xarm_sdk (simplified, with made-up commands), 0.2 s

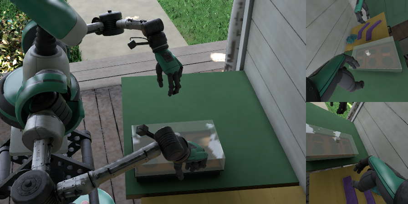R 406 -411 1007, 0 -1 -100, 78 62 0, 27, tips 15 25 124, 23 67 126, 6 68 125, -10 40 66, -22 39 59. L 445 -26 1025, -1 0 -100, -42 91 0, 46, tips 15 -16 125, 23 -77 126, 6 -77 125, -10 -40 66, -21 -39 59. Base. Camera 154 -1150 1856, 17 77 -61, 98 -21 -1
right.set_servo_cartesian([406.1, -410.6, 1006.8, -179.8, 0.3, 128.4])
right.set_gripper_position(240)
right.move_thumb(15.1, 25.4, 124.5)
right.move_index(23.3, 67.4, 125.6)
right.move_middle(6.1, 67.6, 125.0)
right.move_ring(-10.0, 40.2, 65.9)
right.move_little(-21.7, 39.0, 59.4)
left.set_servo_cartesian([444.6, -25.6, 1024.7, 179.9, -0.8, -155.2])
left.set_gripper_position(405)
left.move_thumb(14.7, -16.1, 124.5)
left.move_index(23.2, -76.9, 125.7)
left.move_middle(6.1, -77.0, 125.4)
left.move_ring(-9.5, -40.3, 65.8)
left.move_little(-21.2, -38.6, 59.2)
base.move(0.0, 0.0, 0.0)

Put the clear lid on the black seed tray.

right.set_servo_cartesian([405.9, -410.6, 1006.8, -179.7, 0.4, 128.4])
right.move_thumb(15.1, 25.5, 124.5)
right.move_middle(5.7, 67.7, 125.3)
right.move_ring(-10.0, 40.2, 66.0)
right.move_little(-21.5, 39.0, 59.5)
left.set_servo_cartesian([445.7, 8.0, 1036.4, 179.9, -0.3, -152.2])
left.move_thumb(14.8, -15.5, 124.4)
left.move_index(23.2, -76.8, 125.7)
left.move_middle(6.1, -76.9, 125.4)
left.move_ring(-9.5, -40.4, 65.4)
left.move_little(-21.0, -38.6, 59.2)
base.move(-0.1, 0.0, 0.0)
